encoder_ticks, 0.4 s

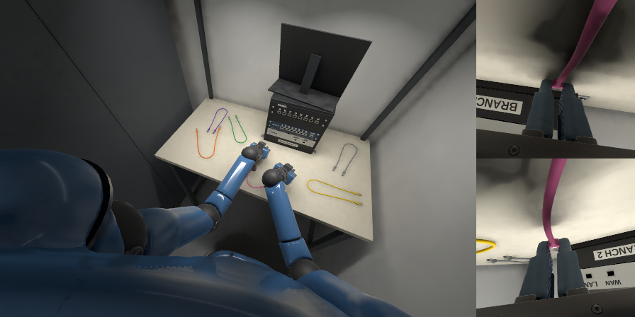R joints -31 10 93 -44 -75 59, 595 -83 40, 70 -37 -62, 47 88 0, 11. L joints -13 18 78 2 -44 -2, 710 71 20, 77 -19 -61, 24 97 0, 12. Torso joints 665. Base. Camera 100 23 742, 56 19 -81, 32 -95 0
1696,2165,3110,1546,1190,2722,11,1906,2258,2937,2069,1543,2023,12,665,0,0,2048

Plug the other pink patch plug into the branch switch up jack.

1697,2166,3109,1546,1191,2722,6,1906,2259,2928,2070,1551,2022,5,665,0,0,2048
